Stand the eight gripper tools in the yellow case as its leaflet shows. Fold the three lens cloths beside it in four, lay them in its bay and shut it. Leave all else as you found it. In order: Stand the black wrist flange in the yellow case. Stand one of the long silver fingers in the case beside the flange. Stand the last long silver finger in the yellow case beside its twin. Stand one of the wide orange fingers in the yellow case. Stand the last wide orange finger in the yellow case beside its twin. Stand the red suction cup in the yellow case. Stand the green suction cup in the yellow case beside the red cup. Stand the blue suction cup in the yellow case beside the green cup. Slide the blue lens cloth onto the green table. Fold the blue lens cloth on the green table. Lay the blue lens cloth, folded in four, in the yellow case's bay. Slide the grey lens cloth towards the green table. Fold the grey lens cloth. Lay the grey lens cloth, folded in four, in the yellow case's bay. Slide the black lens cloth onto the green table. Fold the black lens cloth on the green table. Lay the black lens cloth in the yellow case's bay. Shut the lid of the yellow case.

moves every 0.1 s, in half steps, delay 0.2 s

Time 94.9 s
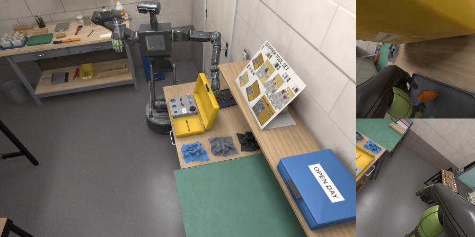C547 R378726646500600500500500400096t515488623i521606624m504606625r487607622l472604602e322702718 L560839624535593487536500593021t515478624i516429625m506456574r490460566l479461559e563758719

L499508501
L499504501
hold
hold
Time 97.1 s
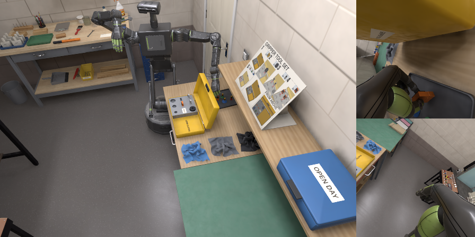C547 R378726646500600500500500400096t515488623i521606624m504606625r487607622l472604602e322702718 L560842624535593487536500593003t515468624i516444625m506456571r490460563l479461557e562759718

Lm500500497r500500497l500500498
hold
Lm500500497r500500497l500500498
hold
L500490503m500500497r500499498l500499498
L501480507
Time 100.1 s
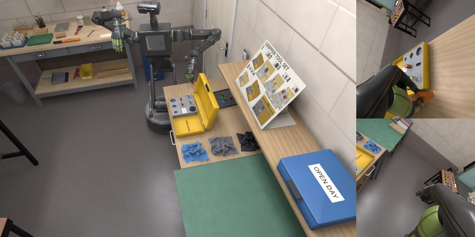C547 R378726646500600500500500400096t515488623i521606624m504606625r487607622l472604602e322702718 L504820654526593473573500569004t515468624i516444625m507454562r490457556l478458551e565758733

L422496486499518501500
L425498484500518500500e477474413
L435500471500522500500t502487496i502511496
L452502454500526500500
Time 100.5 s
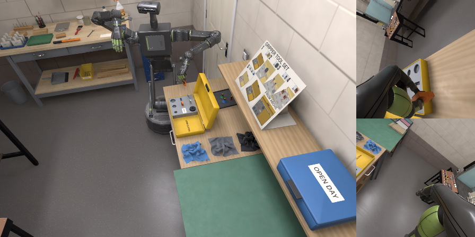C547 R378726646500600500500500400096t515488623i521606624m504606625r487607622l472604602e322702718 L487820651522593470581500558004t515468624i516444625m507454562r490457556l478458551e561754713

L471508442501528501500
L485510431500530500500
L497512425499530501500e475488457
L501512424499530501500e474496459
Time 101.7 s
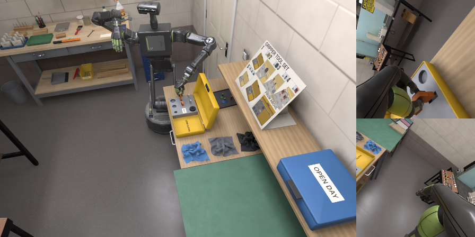C547 R378726646500600500500500400096t515488623i521606624m504606625r487607622l472604602e322703719 L482830620507593463598500519004t515468624i516444625m507455562r490457556l478458551e550755691

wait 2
L499500501
L499502501
L499502501500498500500
L499502501
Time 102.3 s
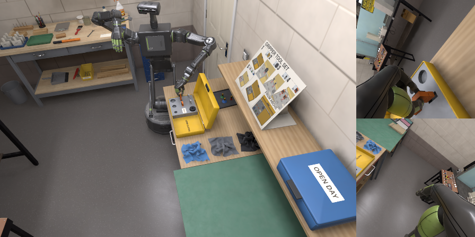C547 R378726646500600500500500400096t515488623i521606624m504606625r487607622l472604602e322703719 L482831620507593463598500519004t515468624i516444625m507455562r490457556l478458551e549755691

L499504501500498500500
L500504500
L500502500500498500500
hold
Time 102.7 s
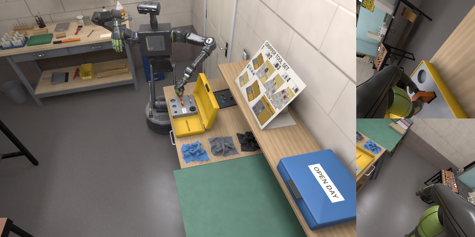C547 R378726646500600500500500400096t515488623i521606624m504606625r487607622l472604602e322703719 L482832620508593464598500521004t515468624i516444625m507455562r490457556l478458551e549755691

L500500503
hold
hold
hold
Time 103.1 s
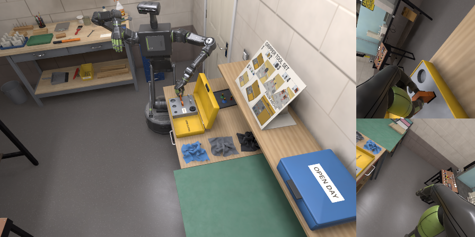C547 R378726646500600500500500400096t515488623i521606624m504606625r487607622l472604602e322703719 L482832620508593464598500521004t515468624i516444625m507455562r490457556l478458551e549755690

L499502501
L499504501
L501508501
L501512501
L500514500
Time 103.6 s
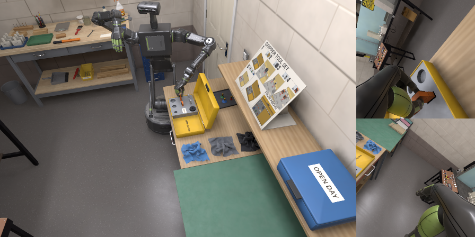C547 R378726646500600500500500400096t515488623i521606624m504606625r487607622l472604602e323703719 L482833620508593463598500521004t515468624i516444625m507455562r490457556l478458551e549755690

L500518500
L501520501
L501520499
L500506500
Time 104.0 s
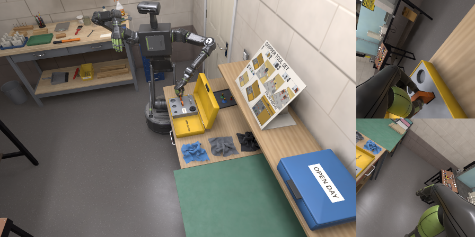C547 R378726647500600499500499400096t515488623i521606624m504606625r487607622l472604602e323703718 L482835620508593464598500521004t515468624i516444625m507455562r490457556l478458551e548756690

L500502503
hold
L500502500
hold
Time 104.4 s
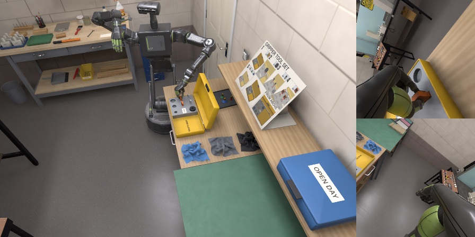C547 R378726646500600500500500400096t515488623i521606624m504606625r487607622l472604602e323703719 L482836620508593464598500521004t515468624i516444625m507455562r490457556l478458551e548757690

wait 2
Lt501493498i500505498
Lt500501500i500501500
Lt500502500i500498500
Lt500504500i500496500
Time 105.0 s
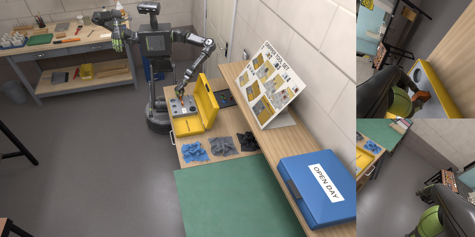C547 R378726646500600500500500400096t515488623i521606624m504606625r487607622l472604602e323703718 L482836620508593464598500521004t515469624i516444625m507455562r490457556l478458551e548757689

Lt500509500i499487500m500500502r500501502l500501501
Li499487500m500503504r500503503l501502505
Lt500503500i499491500m500502508r500502506l500501503
Lm500500506r500501504l501502503
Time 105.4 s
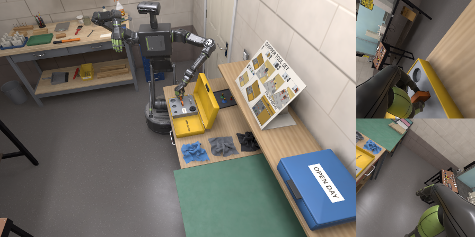C547 R378726646500600500500500400096t515488623i521606624m504606625r487607622l472604602e323703719 L482837620508593464598500521016t515476624i516435625m507455564r490458557l478459552e548757689

Lm500500506l501502503
Lm500500504r500500502
Lr500500502l500500502
Lm500500502r500500502l500500502
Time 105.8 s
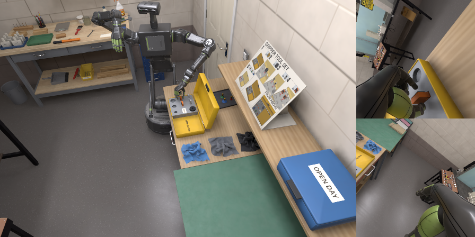C547 R378726646500600500500500400096t515488623i521606624m504606625r487607622l472604602e322703719 L482837620508593464598500521019t515477624i515429625m507457572r490460562l479461557e548757689

Lr500500502
L499492504r500500502l500500501
L497482506500498500500
L496468507500496500500
L493452510500496500500e504470507
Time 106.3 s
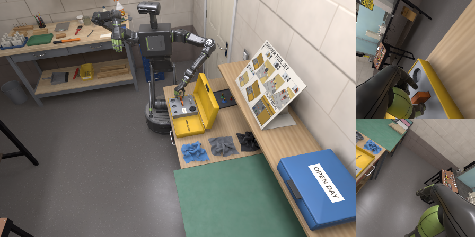C547 R378726646500600500500500400096t515488623i521606624m504606625r487607622l472604602e322703719 L482836620508593464598500522019t515477624i515429625m507457574r490460565l478462559e549756690

L493448518500490500500
L494450531501482501500
L498462544504476501500
L502474551506472503500
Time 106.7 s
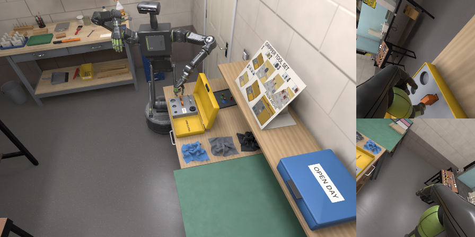C547 R378726646500600500500500400096t515488623i521606624m504606625r487607622l472604602e322702719 L481827623510593464596500528019t515477624i515429625m507457574r490460566l478461559e551750693

L504480555507470504500
L504482558507470504500
L505484557507468504500
L505484557507468504500
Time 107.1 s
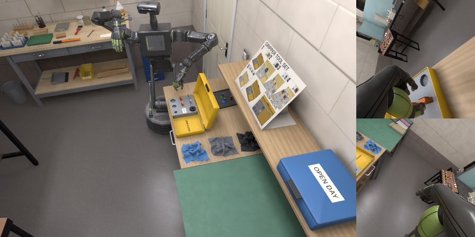C547 R378726646500600500500500400096t515488623i521606624m504606625r487607622l472604602e322702719 L481821634514595471588501547019t515477624i515429625m507457574r490460566l478461559e555751701

L511484554506468503500
L518486547506468503500
L529490539507470504500
L546494533506468506500
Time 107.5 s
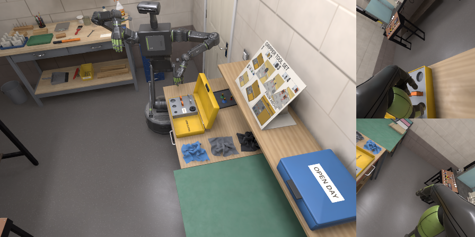C547 R378726646500600500500500400096t515488623i521606624m504606625r487607622l472604602e322702718 L484818646518596479574501567019t515477624i515429625m507457574r490460566l478461559e559753708

L559496526503468506500
L566496519501470507500
L569496514501470507500
L569498514503470506500
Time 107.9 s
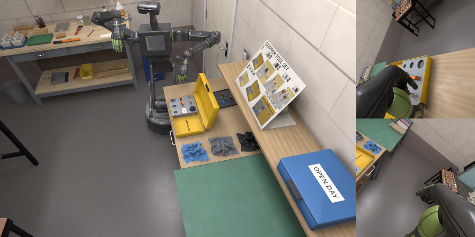C547 R378726646500600500500500400096t515488623i521606624m504606625r487607622l472604602e322702718 L494817653518597486556502583019t515477624i515429625m507457574r490460566l478461559e564756723

L571498512503470506500
L573498512503468506500
L573498512503468506500
L571498512503470506500
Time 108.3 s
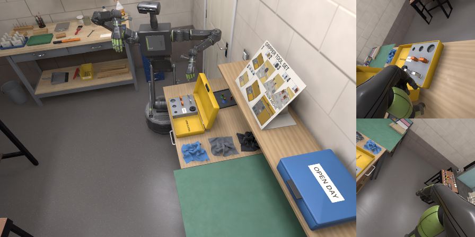C547 R378726646500600500500500400096t515488623i521606624m504606625r487607622l472604602e322702718 L510817655515599491536503593019t515477624i515429625m507457574r490460566l478461559e565759738

L571500512503470506500e494518551
L571500512501470507500
L569498511501470507500
L572498511503468506500
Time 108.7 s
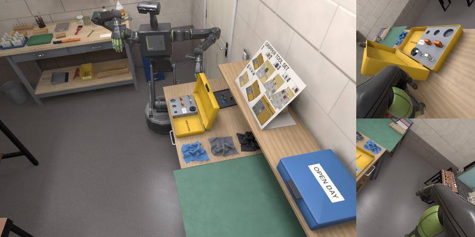C547 R378726646500600500500500400096t515488623i521606624m504606625r487607622l472604602e322702718 L526817658511599496513502599019t515477624i515429625m507457574r490460566l478461559e564763750

L572498508503468506500
L571500501503470506500
L567502491501472504500e499506501
L567504477500474503500e503504489
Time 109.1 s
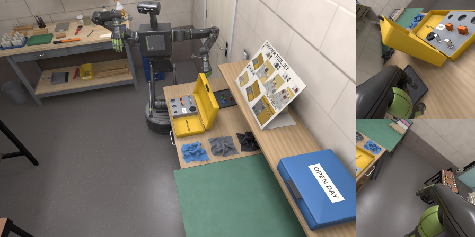C547 R378726647500600500500500400096t515488623i521606624m504606625r487607622l472604602e322702718 L542817660506600500489501599019t515477624i515429625m507457574r490460566l478461559e563764756

L567504465499478501500
L563506458499478501500
L560506455499478501500
L560508455499480501500
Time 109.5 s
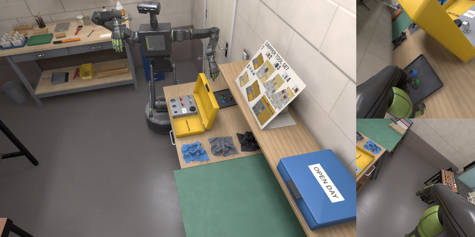C547 R378726647500600500500500400096t515488623i521606624m504606625r487607622l472604602e322702718 L557818655503600501471500596019t515477624i515429625m507457574r490460566l478461559e564763751

L561508454499480501500
L563508453497478503500
L560510453499478501500
L554516453499480501500
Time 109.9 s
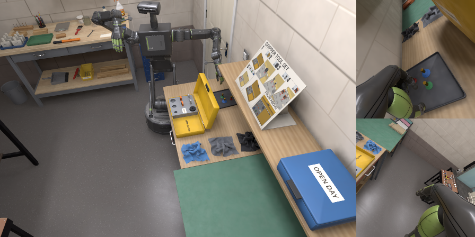C547 R378726646500600500500500400096t515488623i521606624m504606625r487607622l472604602e322702718 L570821644501600501456500590019t515477624i515429625m507457574r490460566l478461559e565760740

L550522451497484500500
L547530451499488499500
L542532457499490499500
L534530461499492499500e488494439
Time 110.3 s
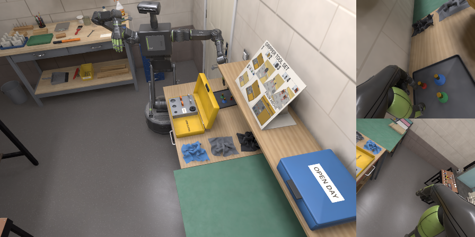C547 R378726646500600500500500400096t515488623i521606624m504606625r487607622l472604602e322702718 L583826633499600500444500583019t515477624i515429625m507457574r490460566l478461559e564757726

L526524469499494499500e488496448
L516516479499496499500e491500462
L510508490e495504480
Le497502491
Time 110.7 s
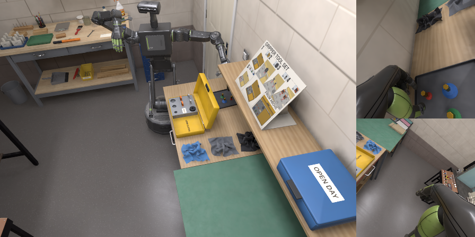C547 R378726646500600500500500400096t515488623i521606624m504606625r487607622l472604602e322702719 L590832625499600500439500579019t515477624i515429625m507457574r490460566l478461559e562757715

hold
hold
L499498501
L499500501
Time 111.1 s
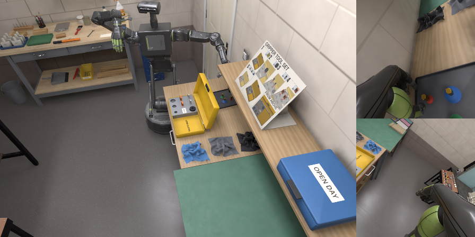C547 R378726646500600500500500400096t515488623i521606624m504606625r487607622l472604602e322702719 L591833624500600500439500579019t515477624i515429625m507457574r490460566l478461559e561757714

L500502500
L500506500
L500512500
L501518499
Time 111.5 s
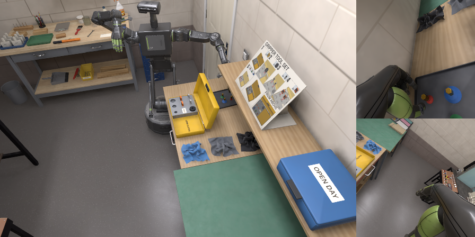C547 R378726646500600500500500400096t515488623i521606624m504606625r487607622l472604602e322702719 L591834624500600500439500579019t515477624i515429625m507457574r490460566l478461559e561757713

L501520499
L500520500
L499518501
L499514501
